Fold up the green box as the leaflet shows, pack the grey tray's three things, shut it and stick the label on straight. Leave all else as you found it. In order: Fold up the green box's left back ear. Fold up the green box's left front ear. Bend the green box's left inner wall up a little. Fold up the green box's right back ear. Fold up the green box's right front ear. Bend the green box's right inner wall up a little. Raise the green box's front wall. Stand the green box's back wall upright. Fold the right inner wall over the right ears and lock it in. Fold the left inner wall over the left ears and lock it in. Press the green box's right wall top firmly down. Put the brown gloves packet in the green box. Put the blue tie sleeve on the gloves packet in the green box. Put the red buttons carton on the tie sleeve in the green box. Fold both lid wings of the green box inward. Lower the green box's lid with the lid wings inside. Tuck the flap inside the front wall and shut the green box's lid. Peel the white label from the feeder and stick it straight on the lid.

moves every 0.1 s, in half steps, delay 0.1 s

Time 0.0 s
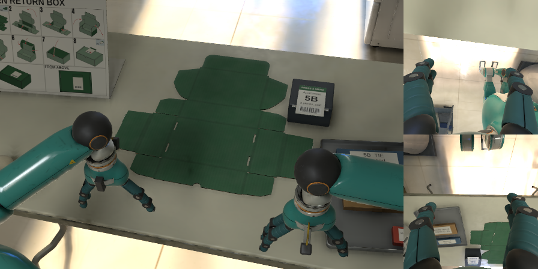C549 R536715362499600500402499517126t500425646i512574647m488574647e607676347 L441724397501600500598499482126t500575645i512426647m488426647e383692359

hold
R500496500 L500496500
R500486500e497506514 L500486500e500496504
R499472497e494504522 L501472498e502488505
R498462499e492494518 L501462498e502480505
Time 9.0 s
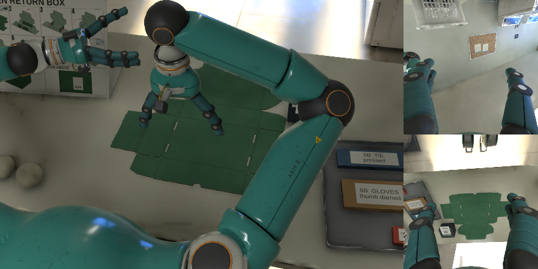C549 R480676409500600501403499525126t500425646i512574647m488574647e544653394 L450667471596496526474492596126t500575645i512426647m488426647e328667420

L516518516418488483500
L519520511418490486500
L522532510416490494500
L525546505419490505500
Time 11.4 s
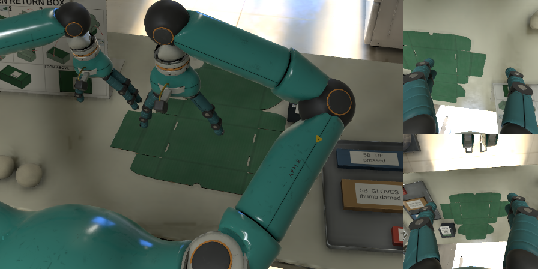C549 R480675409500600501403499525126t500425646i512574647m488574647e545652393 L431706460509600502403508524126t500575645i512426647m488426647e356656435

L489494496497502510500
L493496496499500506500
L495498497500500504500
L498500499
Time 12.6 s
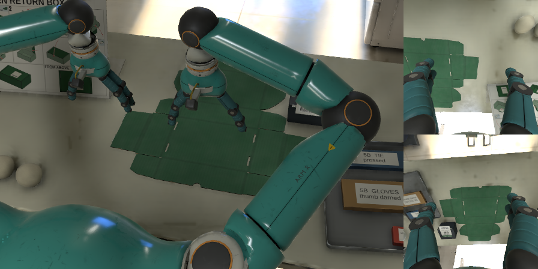C549 R493690424500600500403500525126t500425646i512574647m488574647e553653386 L428704458500600500403500525126t500575645i512426647m488426647e358654435

R558566565e516538500
R553560560
R532538537501500498500
R509510512
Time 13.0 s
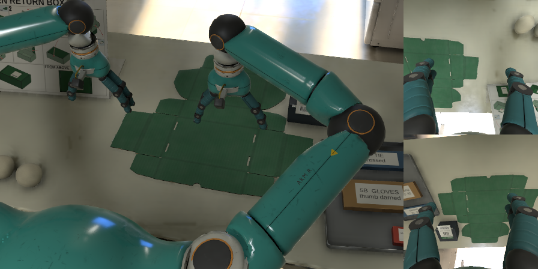C549 R505704438500600499403500525126t500425646i512574647m488574647e557661386 L428704459500600500403500525126t500575645i512426647m488426647e358655435

hold
hold
hold
hold
hold
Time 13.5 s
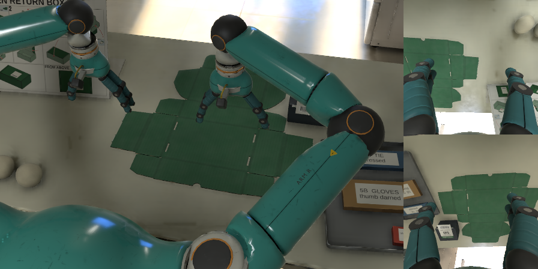C549 R505704438500600500403500525126t500425646i512574647m488574647e557661386 L428704459500600500403500525126t500575645i512426647m488426647e358655435

hold
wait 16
R497526533 L503514515499500497500t500492500i500508500m500508500
R495550566 L507528529498500495500t500488500i500512500m500512500
R493562578 L509534537498500495500t500489500i500511500m500511500
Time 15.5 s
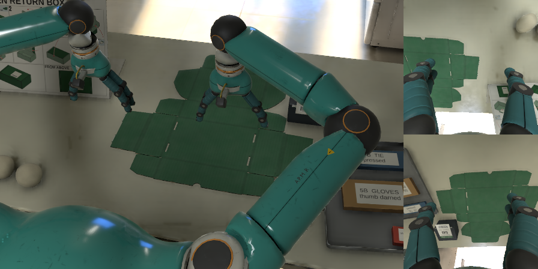C549 R505708443500600500403500525126t500425646i512574647m488574647e556663387 L428706460501600500403501525123t500571646i512430647m488430647e358655436

R493558578 L509532537498500495500t500491499i500511499m500511499e508512507
R494558577 L508530534498500495500t500493500i500511500m500511500
R494558577 L509530533499500493500t500494500i500511500m500511500
R494560577e448528540 L508532534499500493500t500494500i500512500m500512500
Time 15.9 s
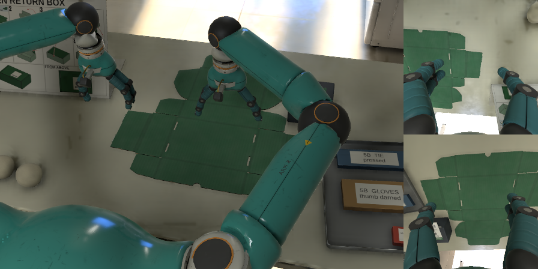C549 R503723462500600499403500525126t500425646i512574647m488574647e544672400 L431714469506600498403506525095t500558646i512446647m488446647e360660438

R494558577503502499500e441524540 L507532536498502495500t500493500i500512497m500512497
R494554563 L506532533498502495500t500493500i500512493m500512493
R495556550 L506530533499500493500t500492500i500513487m500513487
R498564536 L508532534t500491498i500511487m500511487
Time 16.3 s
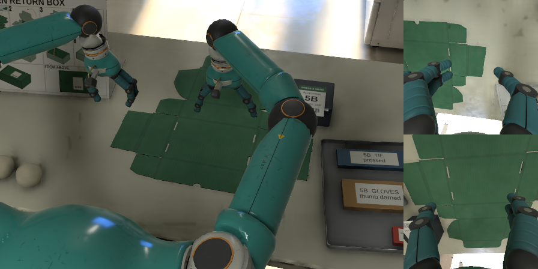C549 R502734475500600499404500526126t500425646i512574647m488574647e534676406 L432721476510599497404511526074t500551646i512460642m488460642e362664440

R498568524 L509532533498500495500t500491494i500503493m500503493
R500570512 L509532533498500495500t500491491i500502496m500502496
R500570504 L508530534499500493500t500490488i500501498m500501498
R500564500 L508532534499500493500t500489492i500502499m500502499
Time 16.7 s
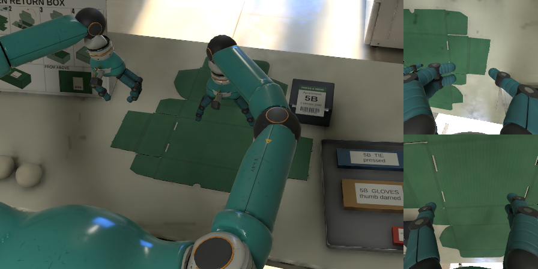C549 R501749480500600500404500526126t500425646i512574647m488574647e527685409 L434728484514599495405515526055t500540639i512468632m488468632e365669442

R500554500 L508532534498500495500t500489499i500507497m500507497
R500540500 L508532534498500495500t500501501i500500499m500500499
R500528500 L508530534500500496500t500501497i500500499m500500499
R500520500 L508530534500500496500t500503497i500497501m500497501e528514504
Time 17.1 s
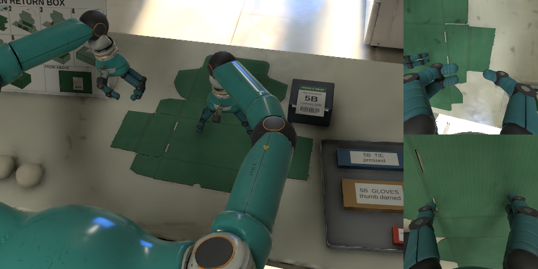C549 R501760480500600500404500526126t500425646i512574647m488574647e526692409 L436735492519598494405520526043t500531635i512471630m488471630e370675443

R500518500 L507528532499500493500t500500497
R500512500 L505518519t500500498
L502510505
hold
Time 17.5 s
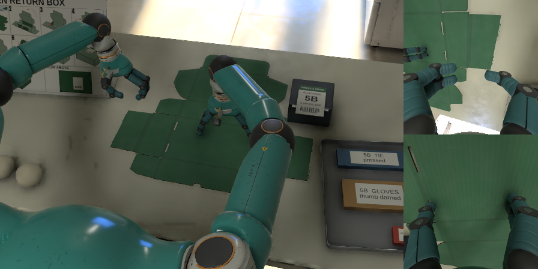C549 R501763480499600500404499526126t500425646i512574646m488574646e525693409 L437739497522597493406523526046t500532631i512469631m488469631e376678444

hold
hold
R495506497
R481506485
R465506473e514494496
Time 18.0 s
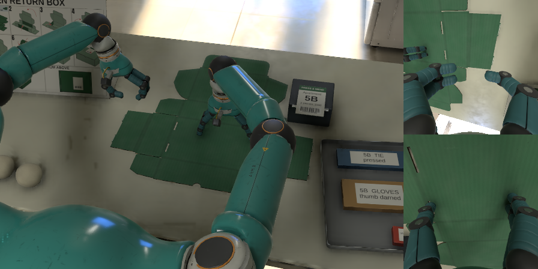C549 R501763479499600501404499527126t500425645i512574647m488574647e526693409 L437740497522597494406523526046t500532630i512469631m488469631e375679444

R459506468e513492498
R455506466
R456506464
R458506465
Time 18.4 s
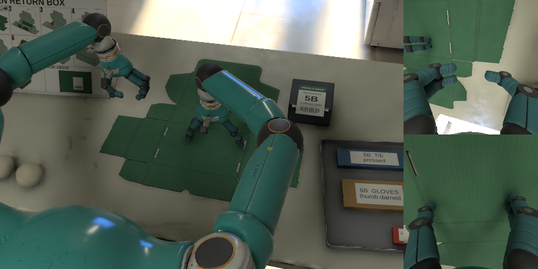C549 R492763473499600501404499527126t500424645i512574646m488574646e529692408 L437739497522597494406523526046t500532630i512469631m488469631e375679444

R458506465
R455506466
R455506466
R456506464t500502501
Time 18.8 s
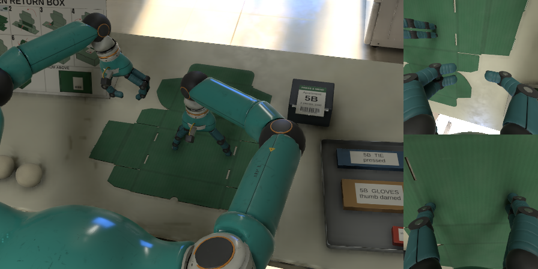C549 R483763466499600501404499527126t500424645i512574646m488574646e530692408 L437739497522597494406523526046t500532630i512469631m488469631e375679444

R456506464i500499501
R459506468
R475506479
hold
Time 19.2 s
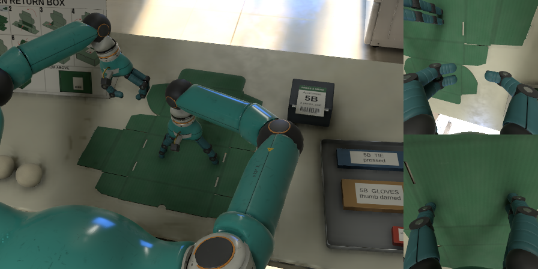C549 R474763460499600501404499527126t500425646i512574647m488574646e529692408 L437739497522597494406523526046t500532630i512469631m488469631e375679444

hold
hold
Ri500498500 L488520493505502498500
R497508496m500499501 L476546489511502497500
L479572493508502498500
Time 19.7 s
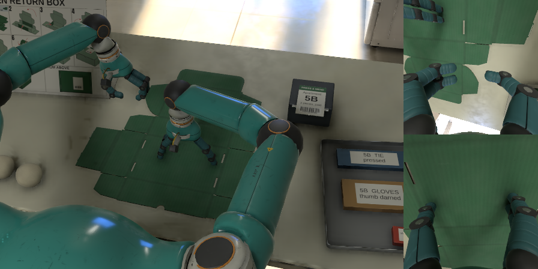C549 R474763459499600501404499527126t500425646i512575647m488574646e529693408 L436741496522597495406523527046t500532630i512469631m488469631e373679444

L492588498
L500584500e507536499
Rm500499500 L499566502
L500546500
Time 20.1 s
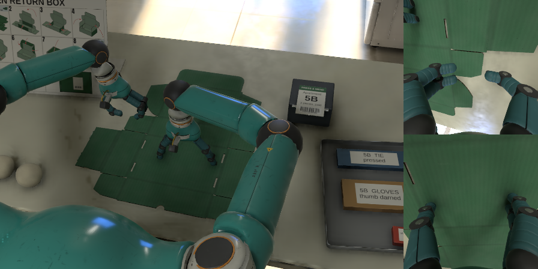C549 R474763459499600501404499527126t500425646i512574646m488574647e529693408 L434758495523597498407523528046t500532630i512469631m488469631e369687444

L498532499
L500516500
Rt500502500
hold
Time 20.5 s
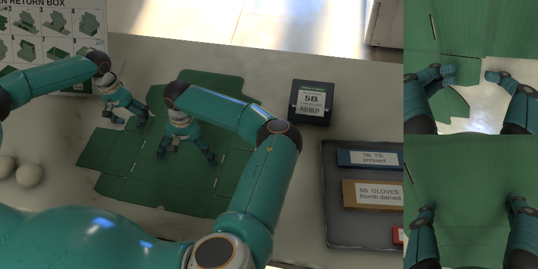C549 R474763459499600501404499527126t500425646i512574646m488574647e529693408 L433765496523597499407522528045t500531629i512469631m488469631e370691443

Lt500501501
hold
R499514497i500498501 L503504499
R499520497 L505502498t500502501
R500520496t500502501 L513500498
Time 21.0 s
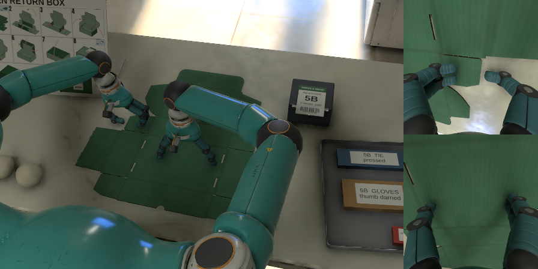C549 R474763459499600501404498527126t500424645i512574646m488574646e529693408 L434765495523597499407522528045t500532629i512469631m488469631e371691444

R502520497 L518502496t500501501
L519502495
Rt500503502 L516502495
L515504497
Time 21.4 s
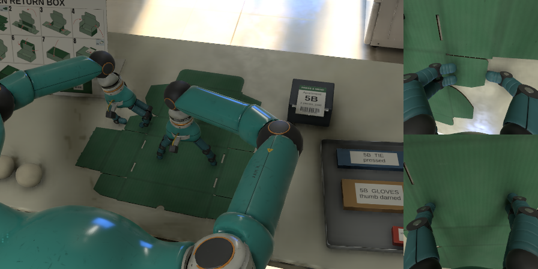C549 R474763459499600501404498527126t500424645i512574646m488574647e529693408 L436765495523597499407522528048t500534630i512469631m488469631e372691444

L511504497t500496501
Ri500499502 Lt500495500
Lt500494500
Rt500503502 Lt500496500i500504500m500504500
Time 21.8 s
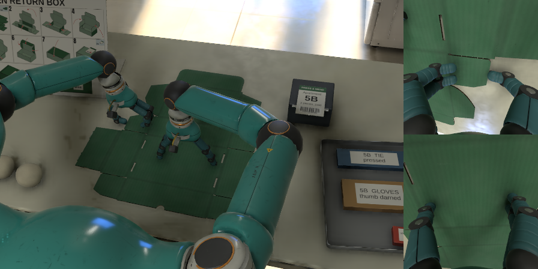C549 R474763459499600501404498527126t500424645i512574647m488574647e529693408 L437765495522598499406521528051t500537630i512469631m488469631e373691444

Rt500503502 L505506498t500494499i500502499m500502499
Ri500498500 L503506499t500488497i500507498m500507498
L500504500498500495500t500481494i500511496m500511496
L500500500497502489500t500477492i500514495m500514495
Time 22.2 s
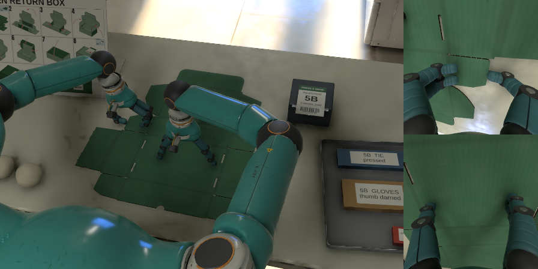C549 R474763459499600501404499527126t500425646i512574648m488574647e529693408 L436765495522597499406522528046t500535630i512472630m488472630e372691444

R502522497t500504501i500498500 L505492498495502481500t500481493i500510496m500510496
L512484495492502473500t500500501i500494503m500494503
Rt500505501 L507482499492502473500
L498480503492502477500t500510505
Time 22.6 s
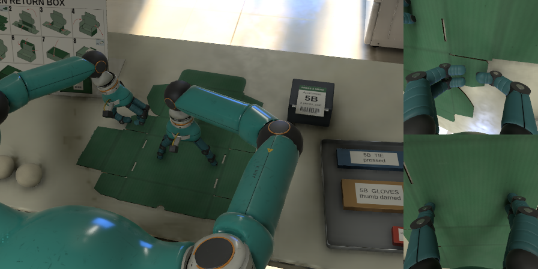C549 R474763459499600501404498527126t500424645i512574646m488574647e529693408 L437763494534594496410534528017t500517624i512483626m488483626e368693443

L503478502496500486500
Rt500506502 L510476499499500497500
L515474497501500510500e513470505
L515478497505498519500
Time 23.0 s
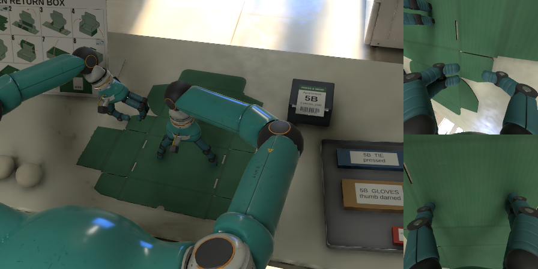C549 R474763459499600501404498527126t500424645i512574646m488574646e529693408 L438758494544590493415544528035t500527629i512475630m488475630e365693442

L509488500506498522500
L496502503505498524500t500503500i500496500m500496500
Rt500507503 L483518506505500519500t500505500i500494500m500494500
Ri500497502 L474532510504500514500
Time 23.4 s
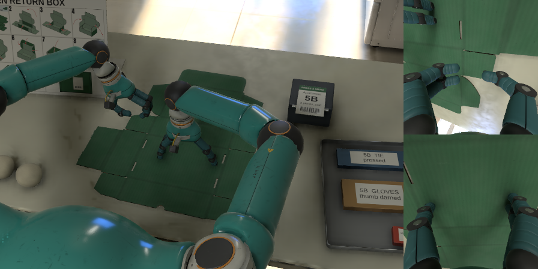C549 R474763459499600501404498527126t500424645i512575646m488574646e529693408 L439755494530596497408529528037t500528629i512474630m488474630e370687444

L476542510
L487544507501500503500
Rt500507503 L494530503
hold
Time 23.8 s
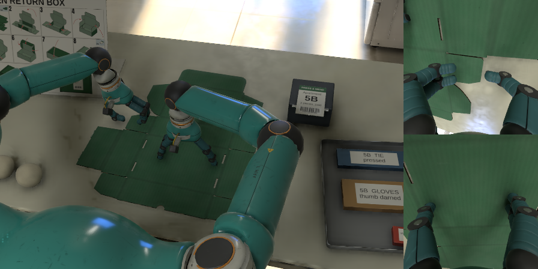C549 R474763459499600501404498527126t500424645i512575647m488574646e529693408 L434763495523597499407523528046t500532629i512469630m488469630e370690443

Rt500508503
hold
Ri500496501
Rm500498501
Rt500508503 L501502503
L503504504
hold
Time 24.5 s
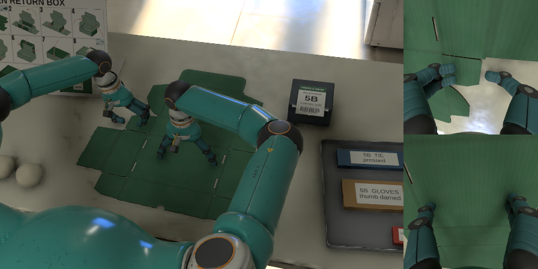C549 R474763459499600501404499527126t500424645i512574646m488574646e529693408 L434764495523597499407522528047t500532629i512469630m488469630e370690443

hold
hold
L499508502498502499500
L501512503497502501500
Rt500509504 L501510503
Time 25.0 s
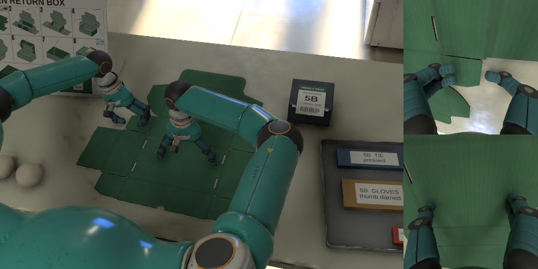C549 R474763459499600501404499527126t500424645i512574646m488574646e529693408 L434765495523597499407523529046t500532629i512469630m488469630e371691443

Ri500495502 L501508503500502500500
hold
Lt500501501
Rt500509503
L502504501
L502502501t500501501
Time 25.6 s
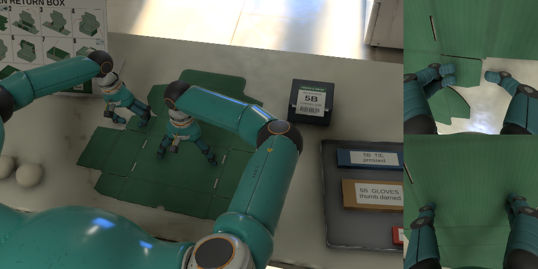C549 R474763459499600501404499527126t500425646i512574646m488574647e529693408 L435765495523597499407522530046t500532629i512469630m488469630e372691444

L508502498498500499500t500501501
Ri500495503 L515502497t500501501
L519504495t500501501
L518504496
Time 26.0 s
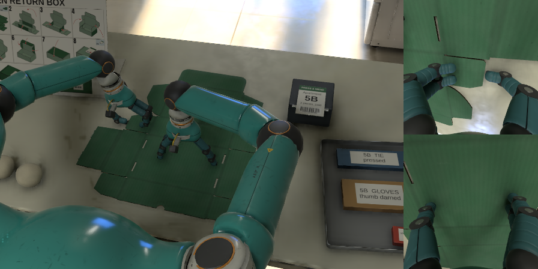C549 R474763459499600501404499527126t500425646i512575646m488574647e529693408 L436765495523597498407522530047t500533629i512469630m488469630e373692444

Lt500499501
L510506499t500496500
Rt500509503 Lt500495500
Ri500495501 Lt500494500
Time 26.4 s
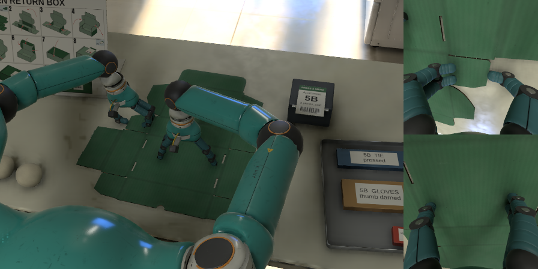C549 R474763459499600501404498527126t500425646i512574647m488574647e529693408 L438765495522598498407522529051t500537630i512469630m488469630e374691444

Lt500496500i500504500m500504500
L505506498t500497500i500505500m500505500e502496501
Ri500494502 L503508499
L502506501498502495500t500494500i500500499m500500499
L502502501497502489500t500488497i500504498m500504498
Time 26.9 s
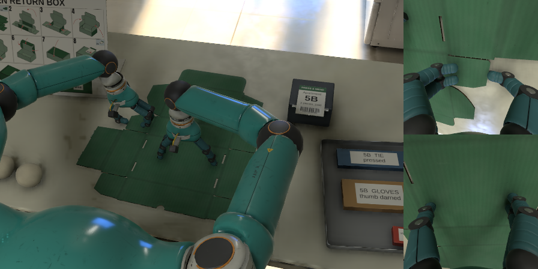C549 R474763459499600501404499527126t500425645i512574646m488574647e529693408 L438765495522598498407522529047t500536630i512472630m488472630e374690444

L502496501493502480500t500482494i500509496m500509496
L505488498491502472500t500478491i500513495m500513495
Rt500510503 L511480497491502472500t500480492
L516478495492502477500t500499502i500494504m500494504
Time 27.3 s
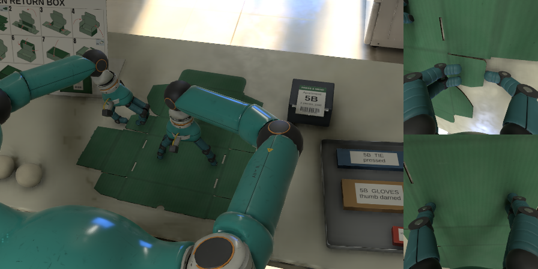C549 R474763459499600501404498527126t500425645i512573647m488573647e529693408 L436763495534594495410534529032t500528628i512480627m488480627e369693443

hold
Ri500496501 L498498503
Rt500508503
Ri500496502m500500501
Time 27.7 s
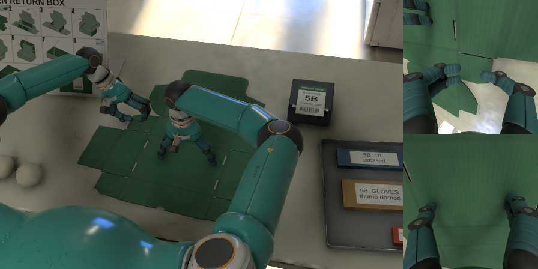C549 R474763459499600501404499527126t500426646i512573647m488573647e529693408 L439760494543590492415543529033t500526629i512475630m488475630e367694442

Rt500507503m500500501 L499502502499500502500t500503500i500497500m500497500
Ri500497502m500501500 L498506503503500511500t500505500i500495500m500495500
Rm500500499 L494508506508500523500i500495500m500495500
Ri500497501 L492508507508500530500
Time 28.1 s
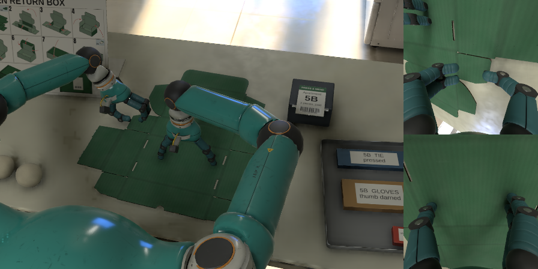C549 R474763459499600501404499527126t500426646i512573647m488573648e529693408 L438760494540591492413540529040t500529630i512472631m488472631e368693443

Rt500506502 L491510508510500531500
Ri500498501 L493514508509500525500
Ri500498501 L496518507505500519500e526488503
Rt500505502m500501500 L498522503504500514500
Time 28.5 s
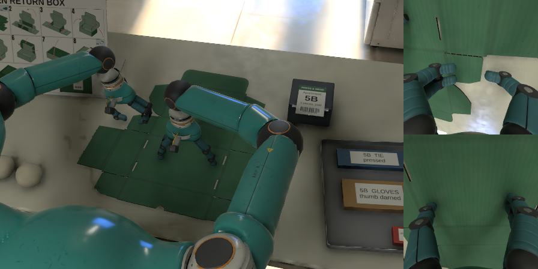C549 R474763459499600501404499527126t500426646i512573647m488573646e529693408 L436762496520598499407519531046t500532630i512469631m488469631e374690444

L501524503503500511500
L502518501
Ri500499501 L499508502
Rt500505502
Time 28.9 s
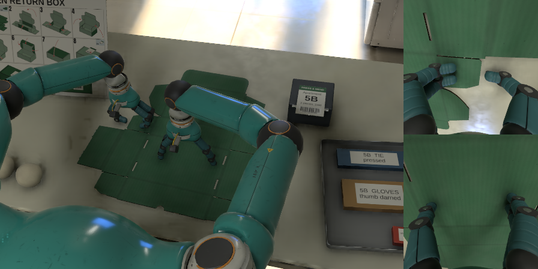C549 R474763459499600501404499527126t500426646i512573647m488574647e529693408 L435766496511599501406511531046t500532629i512469631m488469631e378689444

Rt500504502
Ri500499500 L500506500t500503502i500498501m500498501
R499524497 L505504498497500496500
R499526497t500503501 L509502496497500494500
L515504494t500502501
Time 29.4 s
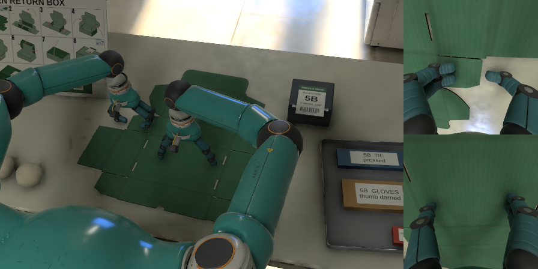C549 R474763459499600501404499527126t500426646i512573647m488574647e529693408 L436766496513599501406512531049t500534630i512468632m488468632e378689444

R499526497i500500499 L519504495497500496500t500501501
Rt500503501i500501500 L522506494
Rm500502499 L521506496
L519506495
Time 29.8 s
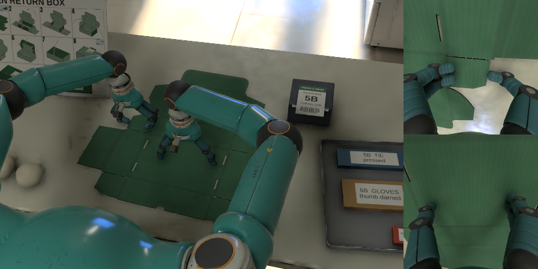C549 R474763459499600501404499527126t500425646i512573646m488574647e529693408 L439765495514599501406513531053t500537631i512467632m488467632e379690444

Rt500503501 Lt500496501
L510504499497502489500t500490499i500503499m500503499
L507500499494502478500
L505496498491502472500
